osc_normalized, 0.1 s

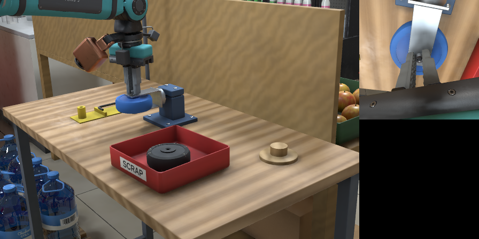R 494 308 118, 0 0 -100, 71 -70 0, 12. Camera 330 -959 481, 21 92 -34, 97 -23 -4

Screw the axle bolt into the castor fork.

[0.000, -0.003, 0.000, 0.000, 0.000, 0.000, 0.60]
